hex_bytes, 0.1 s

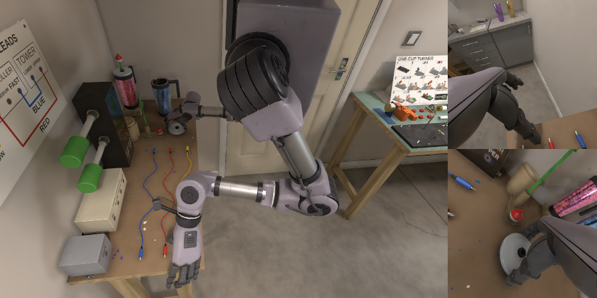R -226 792 974, 4 99 17, -97 0 22, 85, tips 14 -2 125, 25 98 126, 5 98 126, -11 40 65, -27 37 58. L -125 668 246, -38 92 4, -24 -14 96, 96, tips 15 12 123, 26 -105 124, 5 -106 125, -16 -106 122, -40 -102 103. Base. Camera 813, 2 70 72, 100 -3 0

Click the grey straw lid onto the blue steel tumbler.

80080080080080080049F8008008008008008008008008007FF8017E9800800800800800800800800800000800800800800800800800800800800800800800800800800800800
